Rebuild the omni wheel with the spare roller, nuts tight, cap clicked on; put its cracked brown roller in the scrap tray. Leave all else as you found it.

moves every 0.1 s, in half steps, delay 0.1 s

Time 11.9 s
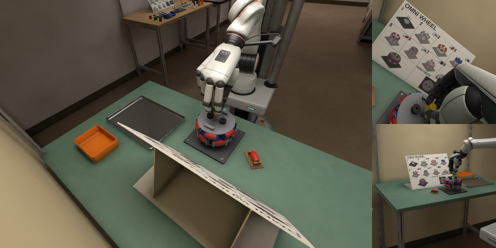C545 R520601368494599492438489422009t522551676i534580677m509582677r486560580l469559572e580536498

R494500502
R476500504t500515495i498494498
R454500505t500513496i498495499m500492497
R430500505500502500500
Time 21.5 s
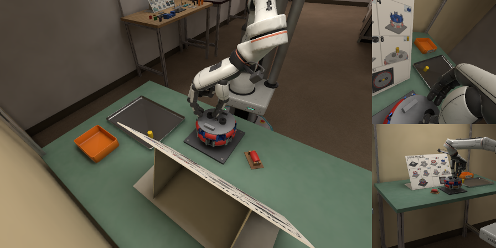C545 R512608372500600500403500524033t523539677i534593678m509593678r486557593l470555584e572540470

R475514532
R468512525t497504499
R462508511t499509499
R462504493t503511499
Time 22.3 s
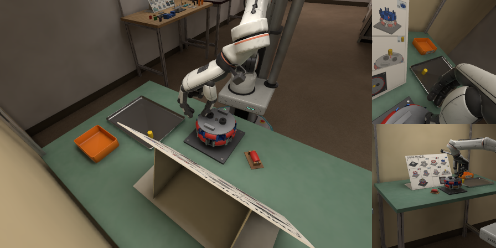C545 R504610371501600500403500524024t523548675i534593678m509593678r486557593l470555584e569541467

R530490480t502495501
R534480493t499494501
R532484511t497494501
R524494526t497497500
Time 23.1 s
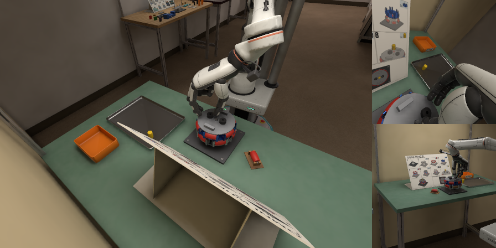C545 R510610375500600500403501524040t521532677i534593678m509593678r486557593l470555584e572539472

R464500509t500510499
R462500493t503512498
R470498478t507513498
R487500468t509509499
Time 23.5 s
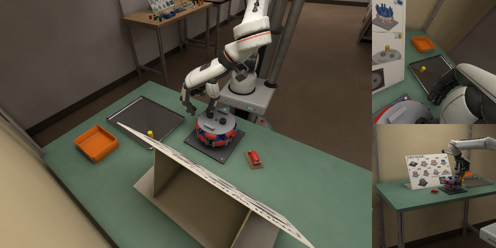C545 R504610375501600500403501524029t514543675i534593678m509593678r486557593l470555584e570540470

R507498466t511503500
R522498472t506499501
R530488482t503496501
R532480491t498494501
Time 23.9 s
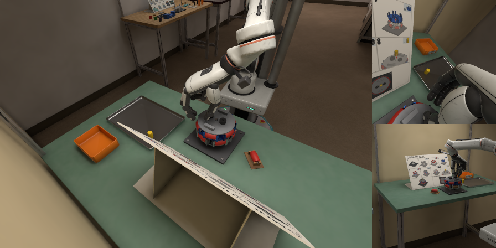C545 R507609368500600500403500524026t526546676i534593678m509593678r486557593l470555584e570542465

R530480500t496494501
R524488506t496496501
R512494506
hold
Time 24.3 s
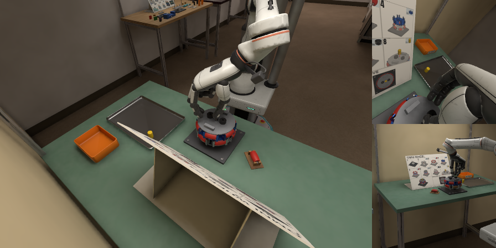C545 R512607368500600500403500524032t522540677i534593678m509593678r486557593l470555584e571541466

hold
hold
R502502514
R502508524
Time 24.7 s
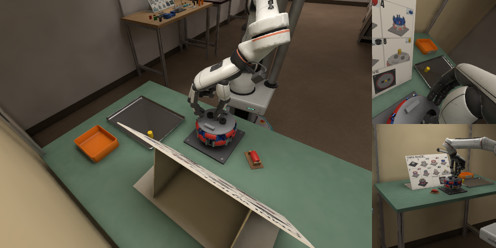C545 R512607369500600500403500524032t522540677i534593678m509593678r486557593l470555584e571541467

R494514530
R485516532
R477512532
R470506526t499506499
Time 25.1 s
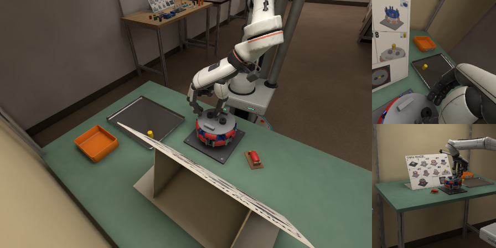C545 R510610375501600500403501524039t521533678i534593678m509593678r486557593l470555584e572539472

R464500509t500509498
R462500493t503512498
R472498476t507512498
R489500468t509508499
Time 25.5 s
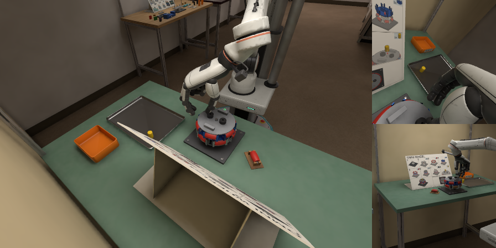C545 R503610375501600500403501524028t516544675i534593678m509593678r486557593l470555584e570540470

R509500466t509502500
R522498472t504498501
R530488480t502495501
R534480493t500494501
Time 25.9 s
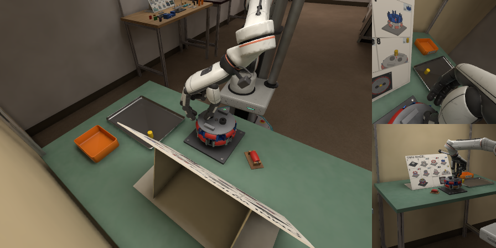C545 R506610369500600500403500524025t525547675i534593678m509593678r486557593l470555584e569542465

R532486511t498494501
R524496526t497496501
R505508532
R489514532t498499500
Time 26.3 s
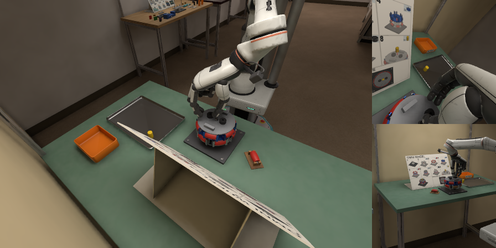C545 R512608372500600500403500524033t524538677i534593678m509593678r486557593l470555584e572540470

R477514532t497502500
R468512525t496505499
R462504511t498509499
R462500493t502512498
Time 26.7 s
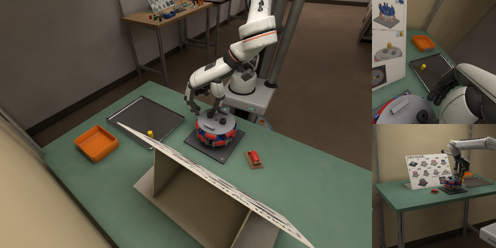C545 R507610377501600500403501524039t515533677i534593678m509593678r486557593l470555584e571539472

R472498478t507512499
R487498468t509508499
R507500466t510502500
R522498472t505498501
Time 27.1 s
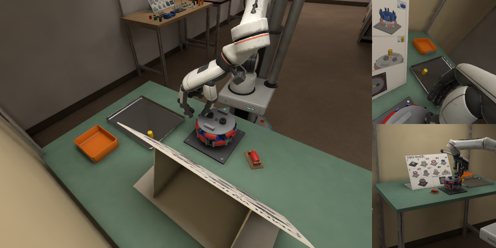C545 R504610371500600500403500524023t522549675i534593678m509593678r486557593l470555584e569541466

R530490482t503495502
R534482493t500494501
R532486509t498494501
R524494526t497496500
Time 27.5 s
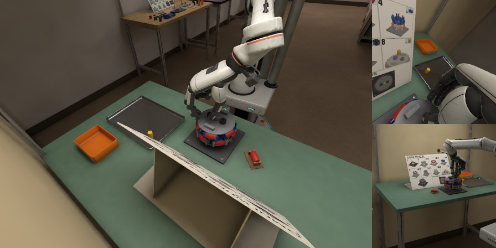C545 R511608369500600500403500524030t525542676i534593678m509593678r486557593l470555584e571541466

R505506534t497498500
R489514534
R475514532t497501500
R468510525
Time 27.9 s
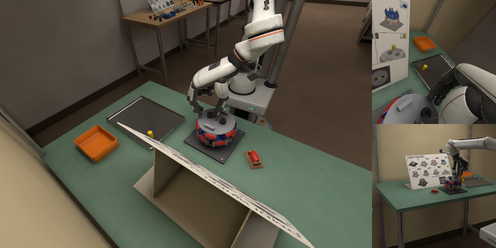C545 R510610375500600499403501524039t521533677i534593678m509593678r486557593l470555584e572539472

R462504509t499509499
R462500493t502512498
R472500478t507513498
R487500468t508509499
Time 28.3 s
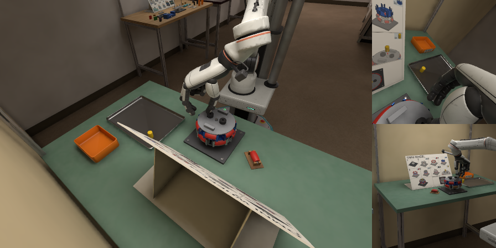C545 R504610375501600500403501524028t514543675i534593678m509593678r486557593l470555584e570540470

R507498466t510502500
R522498472t505498501
R532490483t503495502
R534482491t500494502
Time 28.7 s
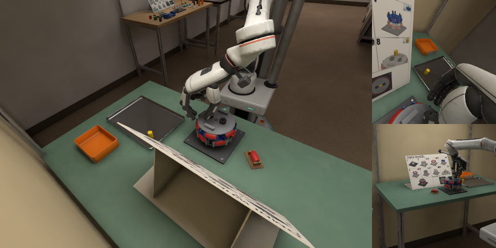C545 R507609368500600500403500524025t526546676i534593678m509593678r486557593l470555584e570542465

R530482498t498494501
R522488506t497496500
R512494506t497498500
hold
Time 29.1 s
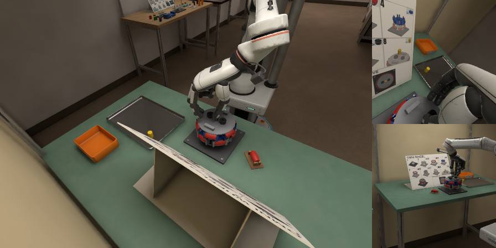C545 R512607369500600500403500524032t523540677i534593678m509593678r486557593l470555584e571541466

hold
Rt499500500
R500498506
R500502514
R500506522
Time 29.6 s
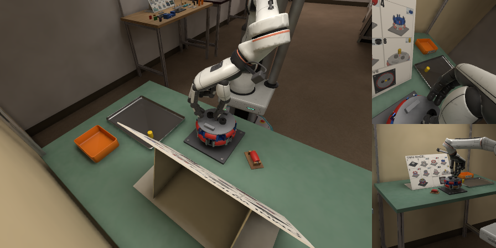C545 R512607369500600500403500524032t521540677i534593678m509593678r486557593l470555584e571541467

R494512528
R485516532
R478512530
R470504524t499506499
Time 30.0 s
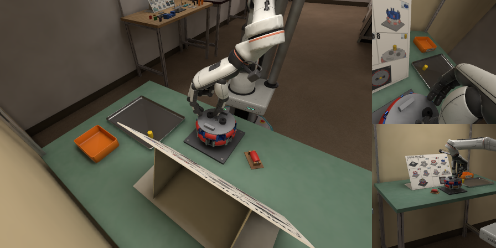C545 R511610374501600500403501524038t521534678i534593678m509593678r486557593l470555584e572539472

R464500511t501510498
R462500495t504513498
R472500478t508514498
R487500466t509509499
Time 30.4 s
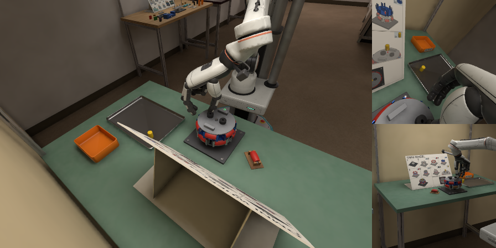C545 R504610376501600500403501524032t515540676i534593678m509593678r486557593l470555584e570540470

R507498464t510503500
R522498474t504499501
R530488484t501497501
R534482491t497494501
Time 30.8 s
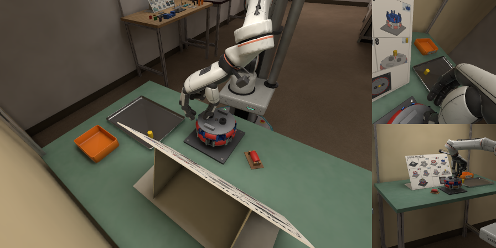C545 R506610369500600500403500524025t526547675i534593678m509593678r486557593l470555584e570542465

R530482498t496493501
R522488506
R512494508
R504496504
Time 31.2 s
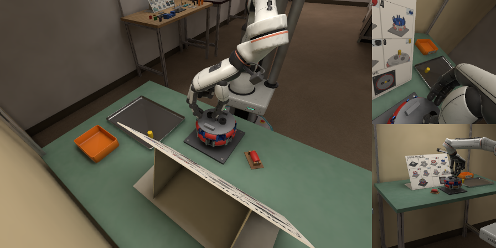C545 R512607368500600500403500524032t522540676i534593678m509593678r486557593l470555584e571541466

hold
hold
R508514512t499503500i500498500m500498500
R516526522t499505500i500493500m500493500
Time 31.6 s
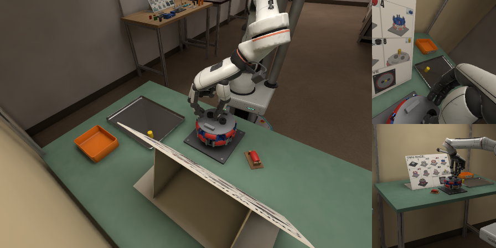C545 R512607369500600500403500524032t522540677i534593678m509593678r486557593l470555584e571541467

R512518518t500505500i500490500m500494500
R504506508500494500500t500499500i500495500m500495500
R500504502500464500500t501500500i499500500m499500500
R500502502500430500500t501505499i499499499m499498499r500500499l500500499
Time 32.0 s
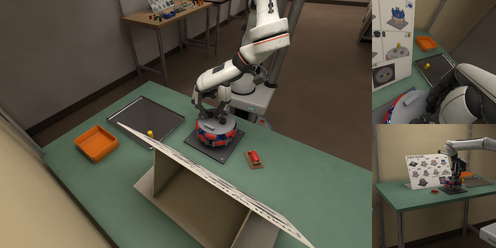C545 R514610371500600500402500519020t521544676i534585678m509586678r486557593l470555584e573539472

R502498504500412500500t502512497i499495498m499496498r500500496l500500497
R502498506498410500500t501517495i499492497m500492497l501501496
R500498506496414500500r500500496l501501496
R500498504496428500500i499493498r500500496l501501496
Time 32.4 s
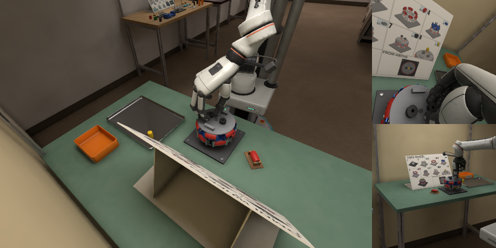C545 R515611371500600502410501456014t523549675i533583677m509585677r486557590l470556581e576536489

R500498504496440500500m500493497r500501496
R500498504498446498500r500501496l500501497
R500498504498448498500r500501496l500501497
R500498502498448498500
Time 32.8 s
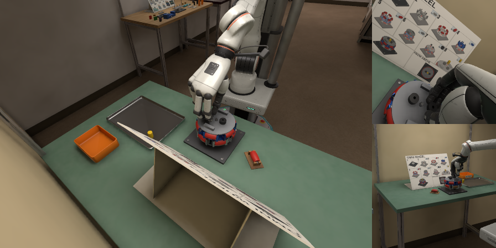C545 R514611372500600502439501421014t522549675i533583677m509585677r486558585l470557576e577536493

R500498502496448498500r500501496l500501497
R500498502498448498500
R500498502498454498500t500510497i499495499m500495498r500501499
R500498502498472498500t500503499i500499499m500498499r500500501l500499501
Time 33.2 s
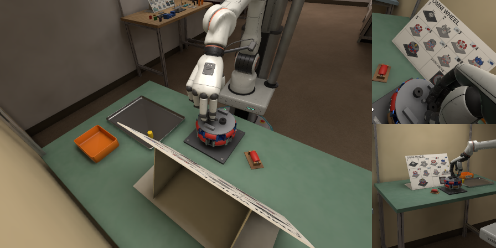C545 R514611372499600501474501404014t522549675i533583677m509585677r486559581l469559573e575536490

R502498502498496498500t500499500i500501500m500501500r500499502l500499502
R502498502500524498500t500499500i500501500m500502500
R502498502500542500500t500498500i500502500m500502500r500500501
R502500502500552502500t500498500i500502500m500502500
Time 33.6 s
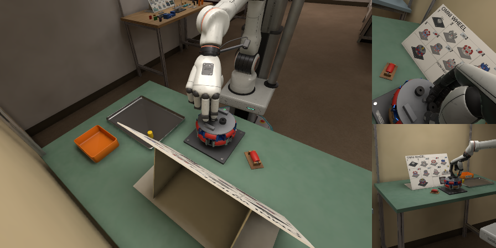C545 R514611372501600500474500403017t522547676i533584677m509586677r486558582l469558575e575536491

R500498502500552502500i500502500
R500498500500554502500
R500498500500554502500
R500498500500556502500
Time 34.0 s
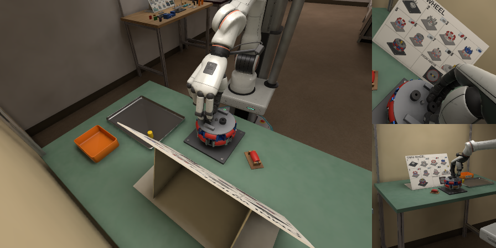C545 R515611372501600500435500424021t522546675i533587677m509588677r486558583l469558575e577536493

R498498500502558502500
R498498498502568502500
R498498498502580502500
R498496498502586502500t499497501i500502501m500501501r499499511l501498510
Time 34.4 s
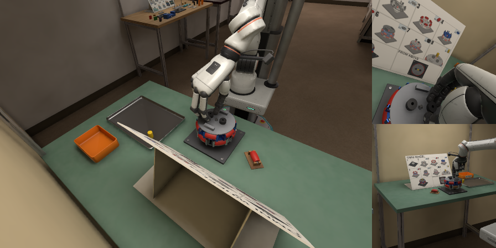C545 R515611372501600499407501463021t522546675i533587677m509589677r486558583l469558575e575536486

R498498498502590502500t499502500i500499500m500499500r499499510l501498509
R500498498504580502500t500508498i500497499m500496499r500500503l501500503
R500500498504546500500t501515496i499493498m499493497r500500496l501501496
R498500500502504500500t502515496i499493498m499493497r500500496
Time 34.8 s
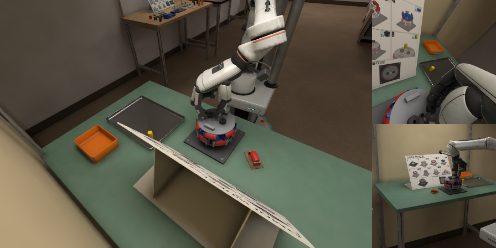C545 R515610371500600499402500522017t521548675i533586677m509586677r486558590l470556582e572540470

R498500502502458500500r500501496l501501497
R498500504502424500500t503513496m500494498r500501496l501501497
R498498504500412500500r500501496l500501497
R498500504498412500500t501514496i499494499r500501496l500501497
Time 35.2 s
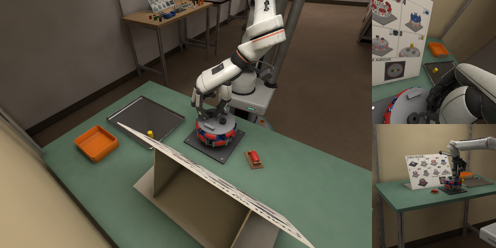C545 R515610371501600501401501486014t522549675i533584677m508585676r486558585l470558577e575537482

R500500504496418500500r500501496l500501497
R500500504496430500500l500501497
R498502502496440500500i499493498m500494498r499502498
R498502502498446500500
